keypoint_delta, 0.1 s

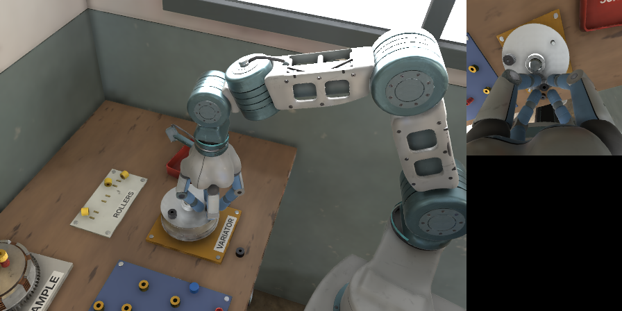R -12 672 561, 0 100 0, 99 0 13, 23, tips 0 -21 157, 21 0 157, 0 21 157, -21 0 157. Camera 764, 4 69 72, 100 -5 0

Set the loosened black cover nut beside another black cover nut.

R500501500505500500495500500t500504500i495500500m500495500r504500500
